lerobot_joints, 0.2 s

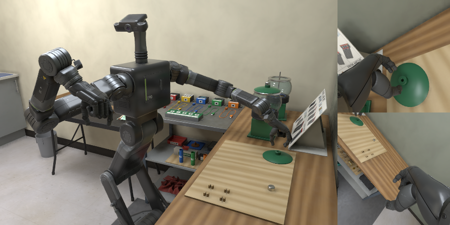R joints -36 76 85 103 106 -105 -20, 262 -508 404, 0 0 -100, 88 48 0, 36, tips 15 12 125, 15 81 126, 6 44 74, -10 41 66, -21 39 60. L joints 61 42 -67 74 37 -67 61, 613 332 85, 0 0 -100, -90 -43 0, 43, tips 15 -18 124, 24 -76 125, 6 -76 125, -10 -40 66, -21 -40 60. Torso joints 388. Base. Camera 938 -1013 718, -58 75 -33, 80 60 -2
{"right_j1.pos": -35.7, "right_j2.pos": 76.4, "right_j3.pos": 84.6, "right_j4.pos": 102.7, "right_j5.pos": 106.0, "right_j6.pos": -105.0, "right_j7.pos": -19.7, "right_grip.pos": 37, "right_thumb_x.pos": 15.0, "right_thumb_y.pos": 11.8, "right_thumb_z.pos": 124.7, "right_index_x.pos": 15.4, "right_index_y.pos": 81.4, "right_index_z.pos": 125.8, "right_middle_x.pos": 6.3, "right_middle_y.pos": 43.7, "right_middle_z.pos": 74.0, "right_ring_x.pos": -9.6, "right_ring_y.pos": 40.5, "right_ring_z.pos": 65.9, "right_little_x.pos": -20.9, "right_little_y.pos": 38.7, "right_little_z.pos": 59.8, "left_j1.pos": 61.1, "left_j2.pos": 41.9, "left_j3.pos": -66.7, "left_j4.pos": 74.2, "left_j5.pos": 37.0, "left_j6.pos": -66.8, "left_j7.pos": 61.0, "left_grip.pos": 45, "left_thumb_x.pos": 15.2, "left_thumb_y.pos": -17.5, "left_thumb_z.pos": 124.2, "left_index_x.pos": 23.6, "left_index_y.pos": -75.6, "left_index_z.pos": 125.3, "left_middle_x.pos": 6.2, "left_middle_y.pos": -76.2, "left_middle_z.pos": 124.9, "left_ring_x.pos": -9.7, "left_ring_y.pos": -39.8, "left_ring_z.pos": 66.5, "left_little_x.pos": -21.3, "left_little_y.pos": -39.6, "left_little_z.pos": 59.7, "t1.pos": 388.5, "forward.pos": 0.0, "left.pos": 0.0, "turn_left.pos": 0.0}

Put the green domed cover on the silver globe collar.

{"right_j1.pos": -35.7, "right_j2.pos": 76.4, "right_j3.pos": 84.6, "right_j4.pos": 102.7, "right_j5.pos": 106.0, "right_j6.pos": -105.1, "right_j7.pos": -19.7, "right_grip.pos": 37, "right_thumb_x.pos": 15.7, "right_thumb_y.pos": 11.1, "right_thumb_z.pos": 124.7, "right_index_x.pos": 15.3, "right_index_y.pos": 81.4, "right_index_z.pos": 125.8, "right_middle_x.pos": 6.3, "right_middle_y.pos": 43.7, "right_middle_z.pos": 73.9, "right_ring_x.pos": -9.7, "right_ring_y.pos": 40.9, "right_ring_z.pos": 65.8, "right_little_x.pos": -20.6, "right_little_y.pos": 38.6, "right_little_z.pos": 59.9, "left_j1.pos": 60.7, "left_j2.pos": 41.8, "left_j3.pos": -66.7, "left_j4.pos": 73.9, "left_j5.pos": 36.6, "left_j6.pos": -66.3, "left_j7.pos": 61.3, "left_grip.pos": 46, "left_thumb_x.pos": 15.1, "left_thumb_y.pos": -17.0, "left_thumb_z.pos": 124.2, "left_index_x.pos": 23.5, "left_index_y.pos": -75.1, "left_index_z.pos": 125.4, "left_middle_x.pos": 6.2, "left_middle_y.pos": -76.2, "left_middle_z.pos": 125.0, "left_ring_x.pos": -9.8, "left_ring_y.pos": -39.7, "left_ring_z.pos": 66.4, "left_little_x.pos": -21.1, "left_little_y.pos": -39.6, "left_little_z.pos": 59.3, "t1.pos": 388.5, "forward.pos": 0.0, "left.pos": 0.0, "turn_left.pos": 0.0}
